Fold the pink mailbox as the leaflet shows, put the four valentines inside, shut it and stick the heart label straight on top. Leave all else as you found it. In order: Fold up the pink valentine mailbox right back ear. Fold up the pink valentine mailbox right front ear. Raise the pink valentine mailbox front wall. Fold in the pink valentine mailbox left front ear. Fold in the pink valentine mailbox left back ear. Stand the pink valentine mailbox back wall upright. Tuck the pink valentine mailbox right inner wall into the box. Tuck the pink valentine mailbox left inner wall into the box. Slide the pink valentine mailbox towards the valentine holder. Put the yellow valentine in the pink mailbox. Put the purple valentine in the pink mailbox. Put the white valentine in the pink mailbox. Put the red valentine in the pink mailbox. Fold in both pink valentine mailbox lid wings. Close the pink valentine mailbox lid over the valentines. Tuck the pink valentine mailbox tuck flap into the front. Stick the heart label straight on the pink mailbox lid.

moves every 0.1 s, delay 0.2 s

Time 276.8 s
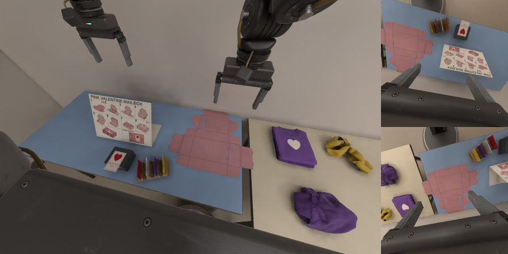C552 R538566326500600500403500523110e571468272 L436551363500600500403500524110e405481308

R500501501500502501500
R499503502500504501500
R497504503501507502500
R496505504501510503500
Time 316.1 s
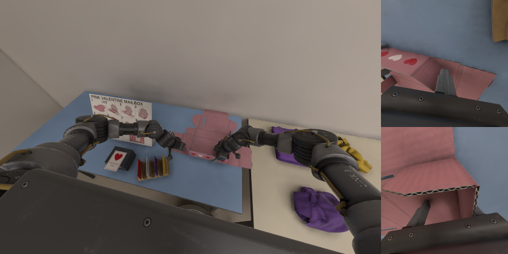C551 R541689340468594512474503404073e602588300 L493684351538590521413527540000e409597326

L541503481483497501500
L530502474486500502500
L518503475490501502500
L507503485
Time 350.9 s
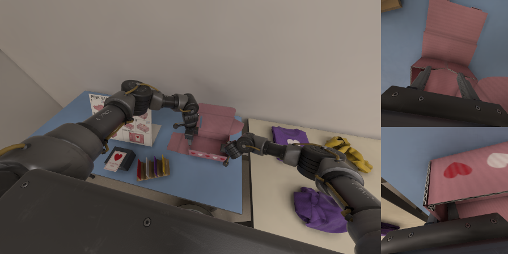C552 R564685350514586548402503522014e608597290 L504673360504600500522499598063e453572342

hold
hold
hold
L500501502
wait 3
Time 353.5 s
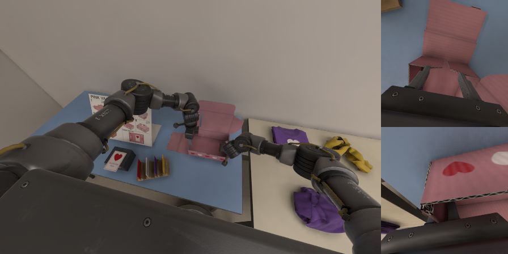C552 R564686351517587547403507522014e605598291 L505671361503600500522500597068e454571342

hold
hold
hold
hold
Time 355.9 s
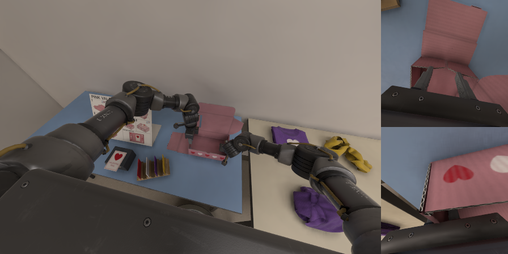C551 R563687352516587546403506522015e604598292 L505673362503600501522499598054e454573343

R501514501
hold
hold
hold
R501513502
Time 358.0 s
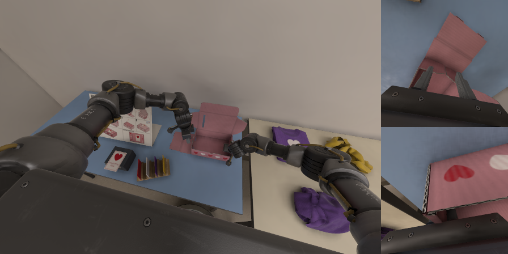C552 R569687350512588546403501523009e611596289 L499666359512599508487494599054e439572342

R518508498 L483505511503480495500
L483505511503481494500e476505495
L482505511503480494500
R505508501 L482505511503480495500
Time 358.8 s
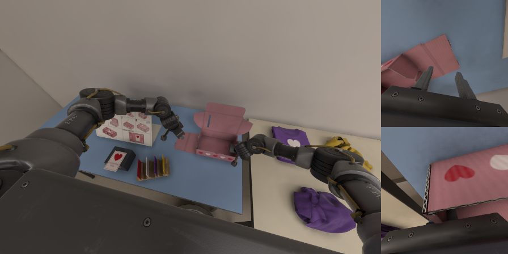C552 R576687350512588546403501524009e616595287 L485668367517595525436492576054e419577339

L483504511503481494500
L482504511503480494500
L482505510503480495500e485505492
L482505511503480495500e488504493
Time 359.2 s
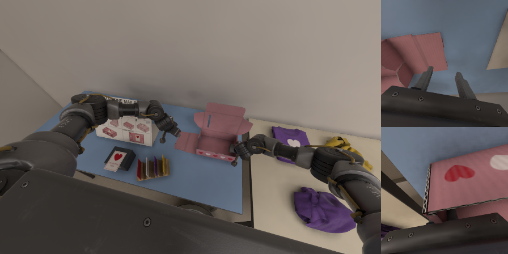C552 R576687349512588546403501524009e616595287 L478669371516593534417494555054e412580335

L482505511504481495500
L483504510504482495500
L490503507502488497500
hold
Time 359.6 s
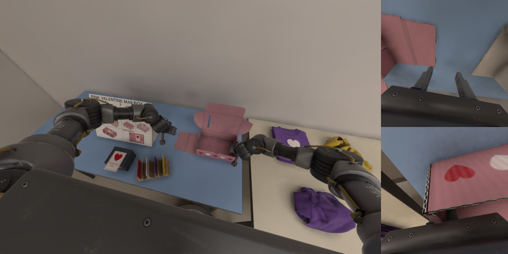C552 R576687350512588546403501524009e616595287 L470671374512590542405499530054e406582332

L501500502500499500500
hold
hold
hold
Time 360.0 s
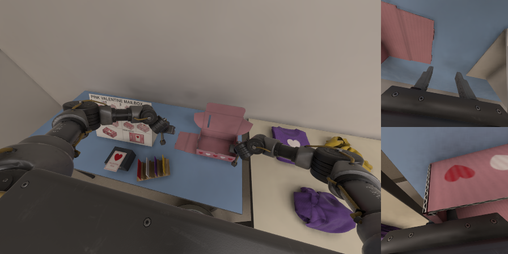C552 R576687349512588546403501524009e616595287 L468672376511589544403501523054e404584331

hold
L502501501
hold
L502501499
L502500499
hold
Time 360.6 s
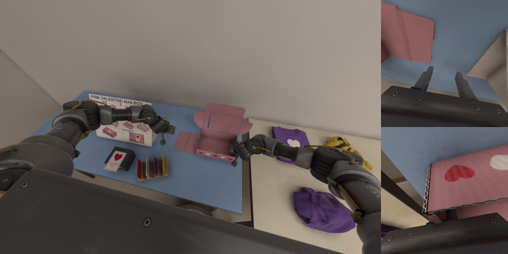C552 R576687350512588546403501524009e616595287 L468672376511589544403501523054e404584331

hold
hold
L502518504498501501500
L503535507497501501500
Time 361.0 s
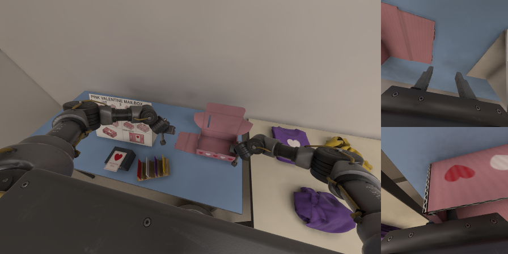C552 R576687350512588546403501524009e616595287 L469671375511589544403500523054e405584331

L503544508496501501500e520518500
L502538508496501501500
L502527505
L502516501
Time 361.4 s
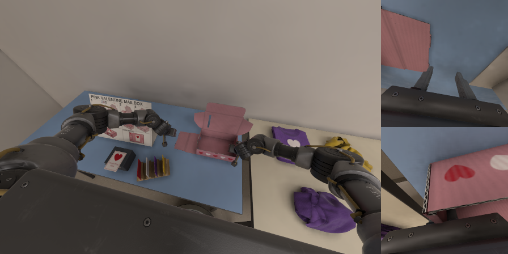C552 R576687349512588546403501524009e616595286 L469684377510591541403500524054e409588330

L502507500
hold
hold
L506504499
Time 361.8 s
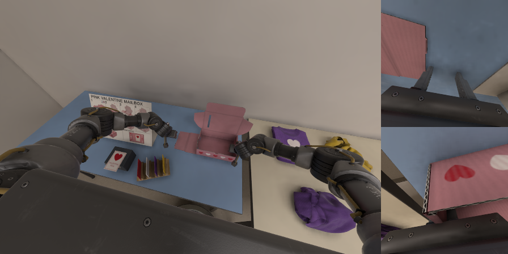C552 R576687350512588546403501524009e616595287 L470689378510591539403500524055e413592331

L510504498
L512504498
L512504498
L510501499
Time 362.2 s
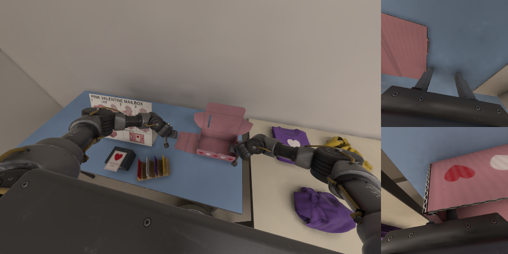C552 R577687350512588546403501524009e617595287 L471689378510591540403500524052e414592331

L507496499
L507489499
L508482499
L512477498501501499500
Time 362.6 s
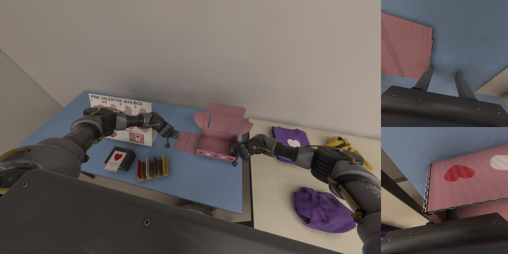C552 R577687349512588546403501524009e617594286 L472688377509591539403499524053e415592330

L515476498e500488506
L520476496502501499500e504489507
L525480495502501498500
L530491493502500495500
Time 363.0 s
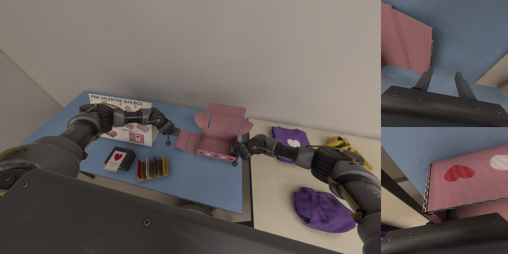C552 R577687349512588546403501524009e617595287 L475679377509591541403499524053e414589332

L534500492502500491518
L538500490500501487500
L536490493499500485500
L536483493498500484500e497500499
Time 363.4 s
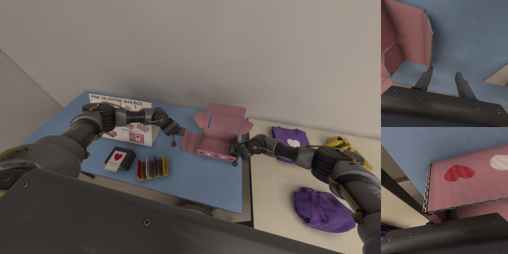C552 R577687350512588546403501524009e616594287 L486675374516588544403506524054e416588333

L537485492497500484500
L539491492497500484500
L539500492497500484472
L535510493498500488500
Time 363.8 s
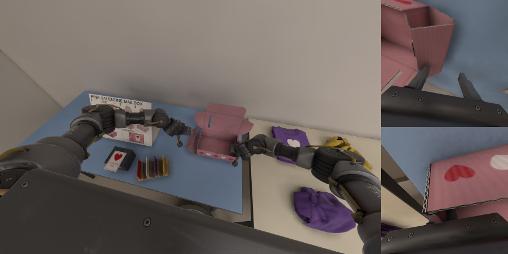C552 R577687349512588546403501524009e617594287 L500669370535584541407527523070e416590332

L529516494499500492500e514515495
L522512496499500496500
L518506496
L516502497
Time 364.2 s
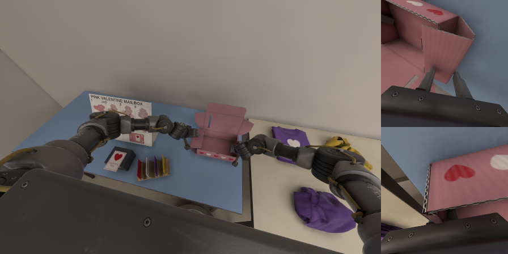C552 R577687350512588546403501524009e617594287 L512672368547579540412541522042e419596330

L515502497
L514501498
L513501498
L509501499
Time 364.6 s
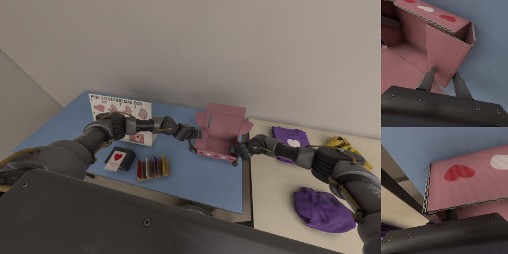C552 R577687349512588546403501524009e617594287 L518672366548579539412542522043e424598330

L505501500
hold
hold
hold
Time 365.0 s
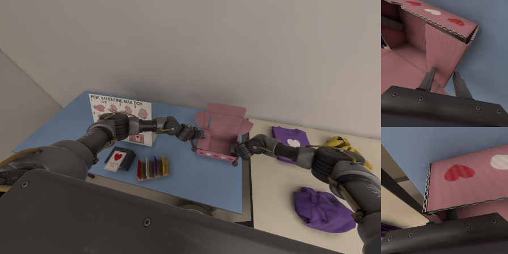C552 R577687349512588546403501523009e616594287 L521672365547579539412542522043e427598330

L501508501501500506500
L501515501503500511500
L502519501504500515500
L501519502504500516500e532499503
L501516502503500516500
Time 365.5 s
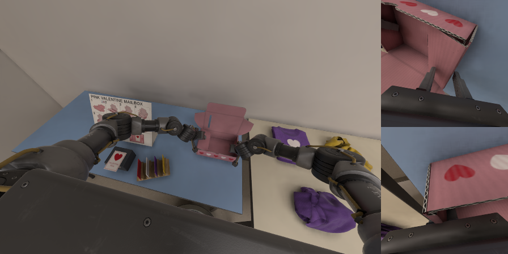C552 R577687350512588546403501523009e617594287 L522674365542581541409536523042e431599330

L500515502503500516500
L500515501503500516500
L500514502504500515500
L495510502502500510500
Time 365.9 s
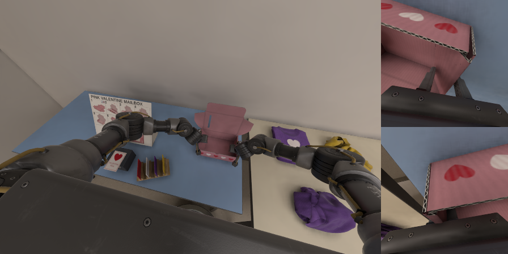C552 R577687350512588546403501523009e616594287 L522680365525586545404515525042e443599331

L490506503501499505471
L489504504
L494503503500500500500
L495502504
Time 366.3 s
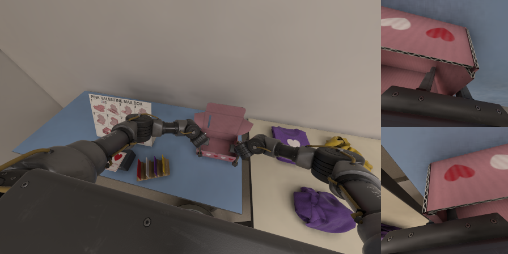C552 R576687350512588546403501523009e616594287 L520684365512587548403500525042e450600330

hold
hold
hold
L499500502500500500495
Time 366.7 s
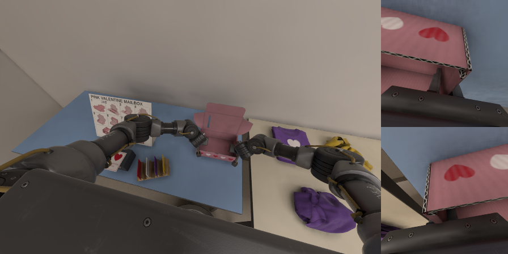C552 R576687350512588546403501523009e616594287 L519685365513587548403500525017e449600329

hold
hold
L499501502501500503500
L498501502501500505500
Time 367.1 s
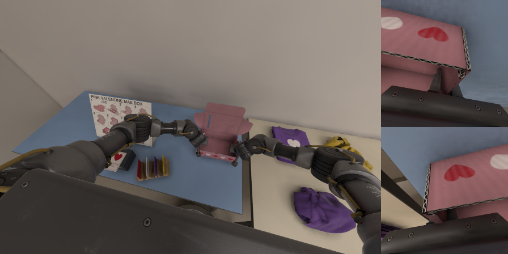C552 R576687350512588546403501523009e616594287 L519685365513587548403501525015e449600329

L497501502501500507496
L496502502501500507508
L497505502
L497509502501499503500e508500499
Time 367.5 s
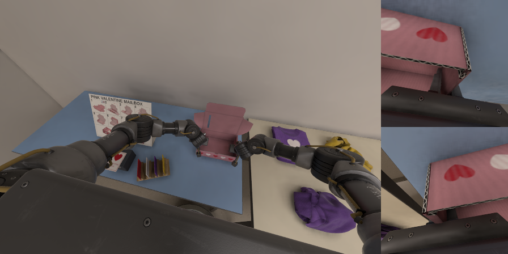C552 R576687350512588546403501523009e616594287 L518685366509587549403496525014e451600329

L498512502
L498515502
L498516502
L499518502
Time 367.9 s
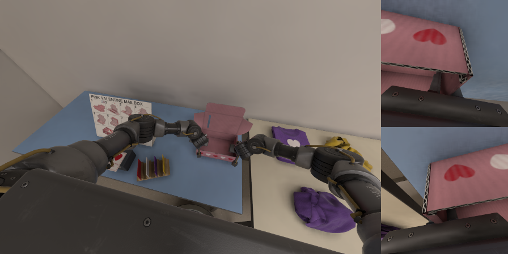C552 R576687350512588546403501523009e616595287 L518686366506586550403493525015e454600329

L499517503501501501500
hold
hold
hold
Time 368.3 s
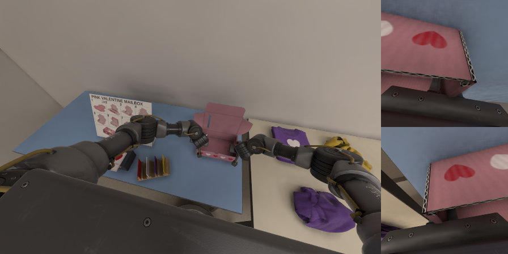C551 R576687351512588546403501523009e616595288 L518687366504587549403492523015e455601329

hold
R502507502 L502505501501501495515
R502506502502500499500 L503496500500500491500
R502504503 L503493500501500492500
R501503503503500500500 L502490500
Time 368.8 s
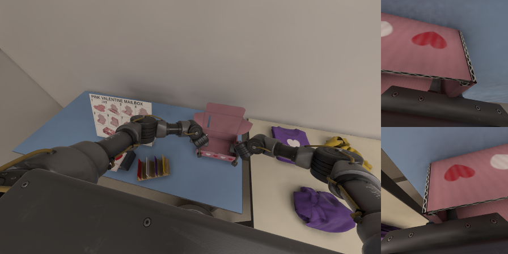C551 R576687350512588547403501523009e616595287 L518687366505588548403493523015e454601329

R501502504 L501480500
R501501504 L501468499e493488508
L496459489497500499500e490488508
L488457480493500499500e487490507
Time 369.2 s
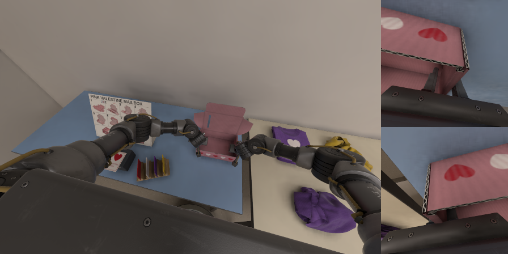C552 R576687350511588547403500523009e617594286 L518682365511587548403500523030e448600330

L475464483490496499500e483491506
L464475493489491500500e481484510
L455487503488487501500e477473514
R499502501 L449494510487485502500e473465516
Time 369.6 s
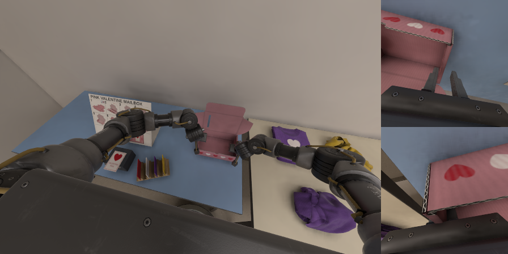C552 R576687350511587547403500523009e616594286 L513666359512590542403503522030e443595333

R495502498 L445497512486484502500e471461515
R491502495 L444497512486484502500e471461513
R488502492 L446496512486484502500e472468508
R488502491 L450496511487485502500e475479503
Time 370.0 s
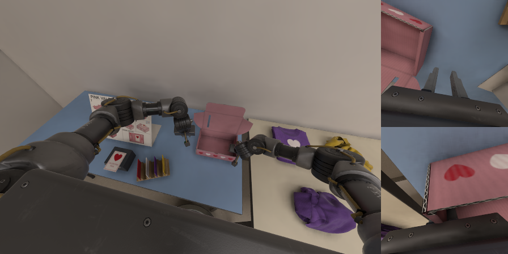C552 R575687350511587548403500523009e616594286 L494663361504596528400504502030e432583338

R487502491 L468498507491490501500
R487502491 L487499503
R487502491 L499500500
R489502492
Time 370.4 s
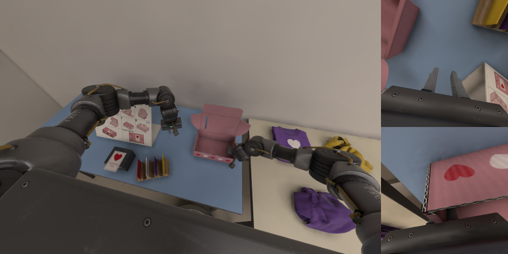C552 R571686347512587548403500523009e615596286 L475661366498599512402500482030e422574340

R493502495
R496502498
hold
hold
